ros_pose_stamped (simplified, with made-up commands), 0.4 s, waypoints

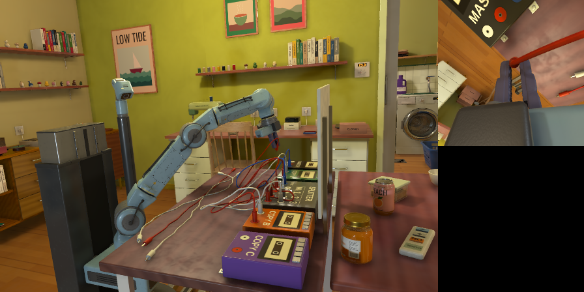R 576 361 131, 27 3 -96, -53 -83 -17, 11. Base. Camera 853 -972 392, -37 91 -19, 93 36 -7
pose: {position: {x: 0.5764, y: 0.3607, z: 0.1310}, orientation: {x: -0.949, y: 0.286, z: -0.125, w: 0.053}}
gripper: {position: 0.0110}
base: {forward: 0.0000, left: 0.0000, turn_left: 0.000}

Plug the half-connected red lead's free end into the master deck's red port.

pose: {position: {x: 0.6177, y: 0.3599, z: 0.1265}, orientation: {x: -0.954, y: 0.192, z: -0.230, w: -0.018}}
gripper: {position: 0.0001}
